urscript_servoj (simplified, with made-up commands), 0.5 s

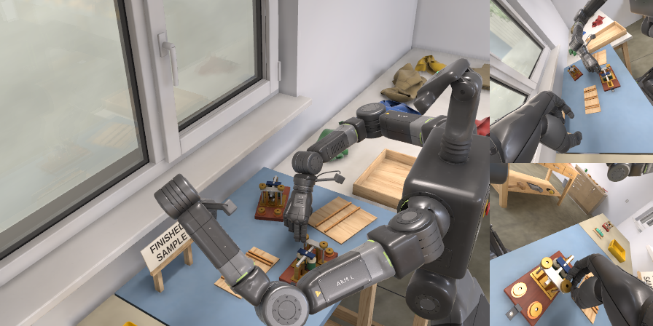R joints 75 31 -90 103 95 -54 -35, 369 12 98, 0 -1 -100, -19 98 -1, 0, tips 5 47 119, 23 62 124, 6 55 124, -10 40 59, -21 40 53. L joints 68 53 -21 78 98 -114 -49, 450 380 344, 0 -1 -100, -26 97 -1, 17, tips 15 -24 124, 15 -69 126, 7 -43 74, -10 -40 66, -21 -40 59. Torso joints 369. Base. Camera -118 1156 1167, 43 -72 -54, -87 -49 -4
right: servoj([1.3036, 0.5361, -1.5648, 1.8045, 1.6578, -0.9380, -0.6076])
right: rq_move(255)
right: set_thumb([0.005, 0.047, 0.119])
right: set_index([0.023, 0.062, 0.124])
right: set_middle([0.006, 0.055, 0.124])
right: set_ring([-0.010, 0.040, 0.059])
right: set_little([-0.021, 0.040, 0.053])
left: servoj([1.1818, 0.9291, -0.3727, 1.3687, 1.7028, -1.9835, -0.8518])
left: rq_move(211)
left: set_thumb([0.015, -0.024, 0.124])
left: set_index([0.015, -0.069, 0.126])
left: set_middle([0.007, -0.043, 0.074])
left: set_ring([-0.010, -0.040, 0.066])
left: set_little([-0.021, -0.040, 0.059])
set_torso([0.369])
set_base([0.000, 0.000, 0.0000])

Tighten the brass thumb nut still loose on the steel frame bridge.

right: servoj([1.2065, 0.5784, -1.5398, 2.1184, 0.8175, -1.0692, 0.7128])
right: set_thumb([0.017, 0.062, 0.114])
right: set_index([0.022, 0.056, 0.122])
right: set_middle([0.005, 0.043, 0.119])
right: set_ring([-0.010, 0.041, 0.057])
right: set_little([-0.021, 0.041, 0.051])
left: servoj([1.1841, 0.9317, -0.3712, 1.3650, 1.7044, -1.9867, -0.8545])
left: rq_move(210)
left: set_index([0.015, -0.068, 0.126])
left: set_middle([0.006, -0.043, 0.073])
left: set_ring([-0.010, -0.040, 0.065])
set_torso([0.368])
